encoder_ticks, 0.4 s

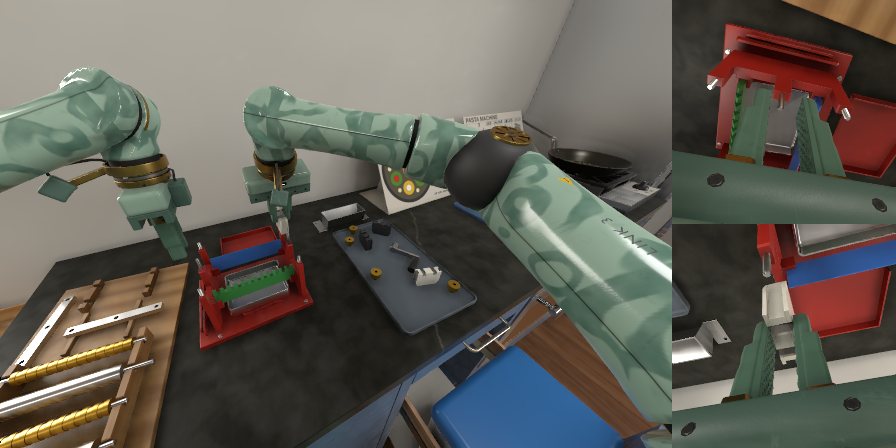R joints 113 6 -90 70 120 -102 81, 597 11 1091, 31 7 -95, -25 97 -1, 16. L joints 110 35 -81 88 151 -134 31, 518 184 1096, -4 0 -100, 97 26 -4, 22. Torso joints 294. Base. Head -12 34. Camera 170 -19 1347, 81 -18 -57, -21 -98 0
3338,2122,1024,2839,3418,889,2965,16,3295,2444,1124,3054,3761,518,2399,22,294,0,0,2048,1908,2439

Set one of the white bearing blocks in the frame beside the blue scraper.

3330,2139,1022,2871,3404,903,2976,0,3294,2444,1124,3054,3760,518,2399,22,294,0,0,2048,1908,2439
